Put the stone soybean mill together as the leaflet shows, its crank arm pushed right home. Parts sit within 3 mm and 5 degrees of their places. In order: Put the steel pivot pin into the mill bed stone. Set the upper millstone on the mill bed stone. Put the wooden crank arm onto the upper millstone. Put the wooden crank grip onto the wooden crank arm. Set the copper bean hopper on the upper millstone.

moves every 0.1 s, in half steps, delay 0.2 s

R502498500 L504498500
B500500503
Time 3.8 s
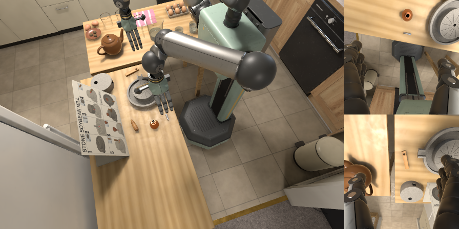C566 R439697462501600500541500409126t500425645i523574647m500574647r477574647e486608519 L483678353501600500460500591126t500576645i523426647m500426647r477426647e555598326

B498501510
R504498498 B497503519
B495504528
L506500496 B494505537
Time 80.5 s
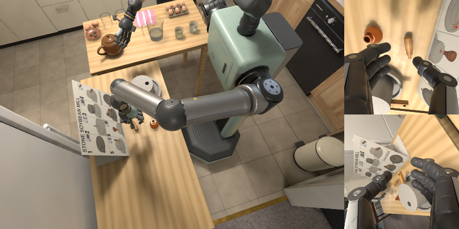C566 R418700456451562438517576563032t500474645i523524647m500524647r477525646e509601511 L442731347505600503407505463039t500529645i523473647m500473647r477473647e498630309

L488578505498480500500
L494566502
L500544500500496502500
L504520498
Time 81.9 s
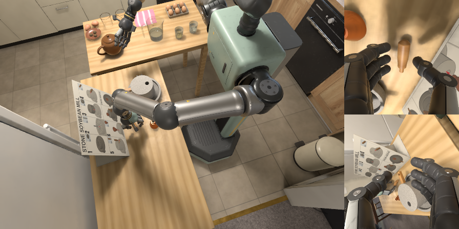C566 R418700456451562438517576563032t500474645i523524647m500524647r477525646e509601511 L438749348505600503414505449039t500529645i523473647m500473647r477473647e495644315

L500524500
L500528500
L502526498
L502522498
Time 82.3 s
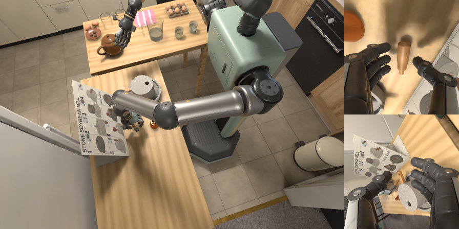C566 R418700456451562438517576563032t500474645i523524647m500524647r477525646e509601511 L438754348505600503414505449039t500529645i523473647m500473647r477473647e495647316

L504516500
L504508500
hold
hold
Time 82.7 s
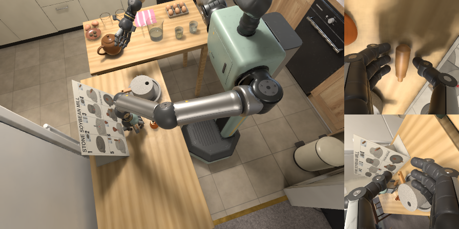C566 R418700456451562438517576563032t500474645i523524647m500524647r477525646e509601511 L438758348505600503414505449039t500529645i523473647m500473647r477473647e495650317

Lt500499500i500502500m500502500r500502500
Lt500495500i500505500m500505500r500505500
Li500505500m500505500r500505500
Lt500495500i500505500m500505500r500505500
Lt500495500i500505500m500505500r500505500
Lt500495500i500505500m500505500r500505500
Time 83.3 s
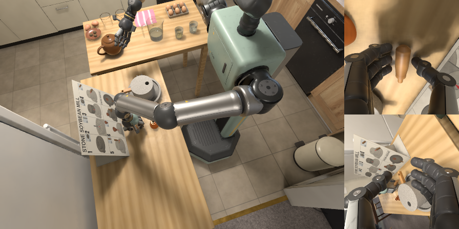C566 R418700456451562438517576563032t500474645i523524647m500524647r477525646e509601511 L438758348505600503414505449031t500525645i523477647m500477647r477477647e495650317

Lt500495500i500505500m500505500r500505500
Lt500501500i500505500m500502500r500505500
Lt500498499i500501499r500501499
Lt500493498i500502499m500503499r500502499
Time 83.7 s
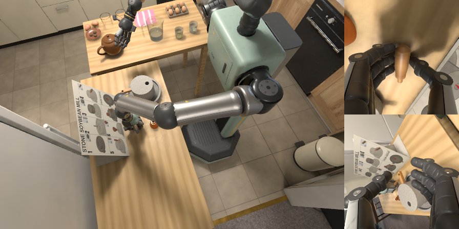C566 R418700456451562438517576563032t500474645i523524647m500524647r477525646e509601511 L438758348505600503414505449023t500522645i523482647m500481647r477482647e495649317

Lt500488496i500503498m500505498r500503498
Lt500488496i500505498m500506498r500505498
Li500506498
hold
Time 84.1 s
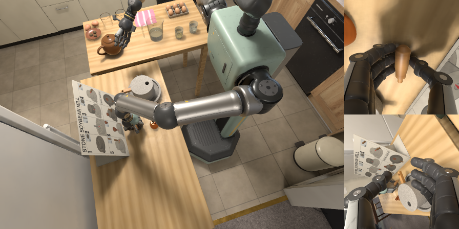C566 R418700456451562438517576563032t500474645i523524647m500524647r477525646e509601511 L438758348505600503414505449022t500521645i523482646m500482647r477482646e495650317

hold
L502484498
L502466498
L502446498
L506430500e502450494
L504410504502496498500
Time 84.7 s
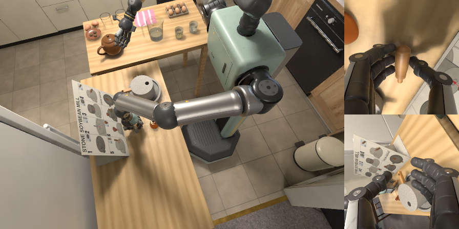C566 R418700456451562438517576563032t500474645i523524647m500524647r477525646e509601511 L438753348504600503414505449022t500521645i523482646m500482647r477482646e495645316

L502400508506492496500
L501414520514484493500
L501434528518476489500
L501458532519472487500
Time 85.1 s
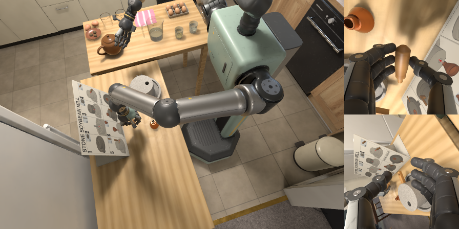C566 R418700456451562438517576563032t500474645i523524647m500524647r477525646e509601511 L438732351506599508418510444022t500521645i523482646m500482647r477482646e497634313

L502474536521472487500
L504482534523470487500
L502480534522470489500
L501482532522472489500
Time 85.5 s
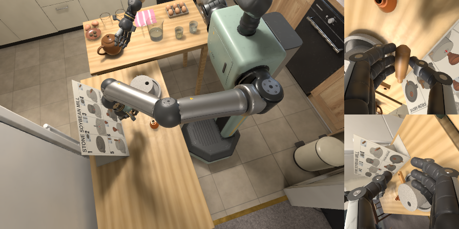C566 R418700456451562438517576563032t500474645i523524647m500524647r477525646e509601511 L437725358512597523431525432022t500521645i523482646m500482647r477482646e496635312

L501482532521472487500
L501484532521470487500
L501482532521472487500
L501484530519472485500
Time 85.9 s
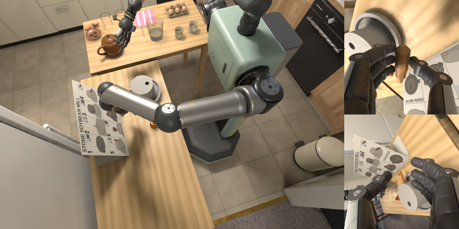C566 R418700456451562438517576563032t500474645i523524647m500524647r477525646e509601511 L437721366513590541451542424022t500521645i523482646m500482647r477482646e497640309

L501484528519472483500
L501488526519472483500
L499488526519472483500
L499488526521472483500
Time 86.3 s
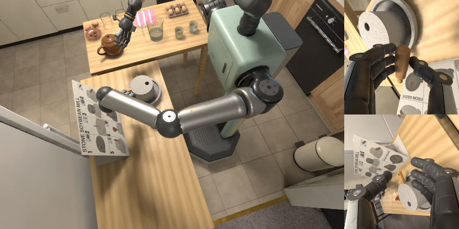C566 R418700456451562438517576563032t500474645i523524647m500524647r477525646e509601511 L436718374513580558476559423022t500521645i523482646m500482647r477482646e498646306

L499488524519474483500
L499490522519474481500
L499490522519474479500
L499492520519474479500
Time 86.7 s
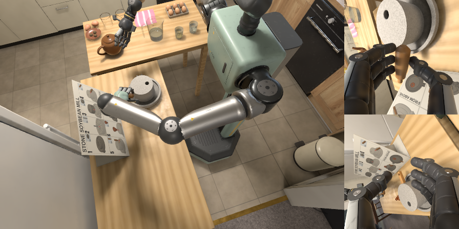C566 R418700456451562438517576563032t500474645i523524647m500524647r477525646e509601511 L435715380510569571501572430022t500521645i523482646m500482647r477482646e499654303

L497490520519474479500
L497492518519476479500
L497492518519476477500
L497494516519476477500
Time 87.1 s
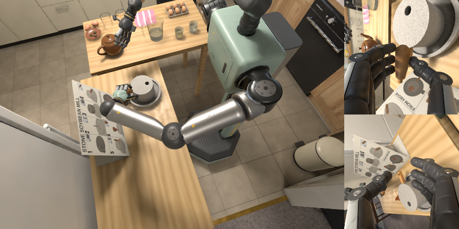C566 R418700456451562438517576563032t500474645i523524647m500524647r477525646e509601511 L434714385506559580523578441022t500521645i523482646m500482647r477482646e501662301

L497494514519476477500
L497496514519476477500
L497496514519478477500
L495496512519478477500
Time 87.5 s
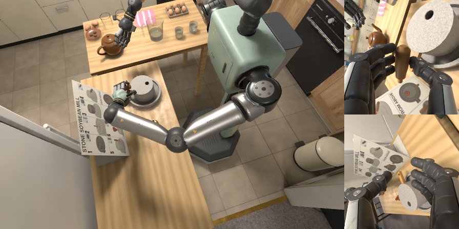C566 R418700456451562438517576563032t500474645i523524647m500524647r477525646e509601511 L432712389500546589547578459022t500521645i523482646m500482647r477482646e504672300

L494496510519478477500
L494498510519480477500
L494498510519480475500
L494498508519478475500
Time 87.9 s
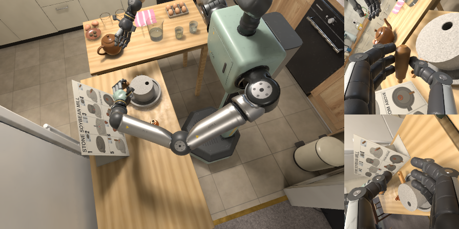C566 R418700456451562438517576563032t500474645i523524647m500524647r477525646e509601511 L430712392492534594566572479022t500521645i523482646m500482647r477482646e508682300

L494498506521478475500
L494500504521480475500
L494500504521482475500
L494500506521482475500
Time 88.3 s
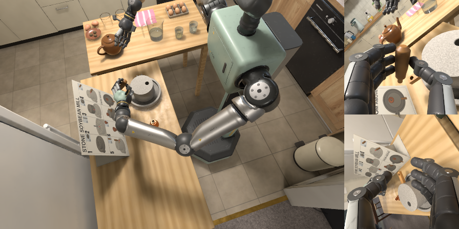C566 R418700456451562438517576563032t500474645i523524647m500524647r477525646e509601511 L427712394482521596582558503022t500521645i523482646m500482647r477482646e513691301

L492500504521480475500
L492500502519482475500e524534509
L494500502521482475500
L492502502521482475500
